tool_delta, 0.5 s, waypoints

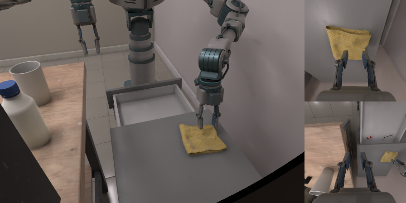R -221 266 655, 3 99 -15, 97 0 24, 30. L 176 475 489, 3 98 -21, 99 0 15, 40. Camera 1139, -2 61 79, 100 3 0

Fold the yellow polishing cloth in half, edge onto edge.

R500500500 L500495514500501500500
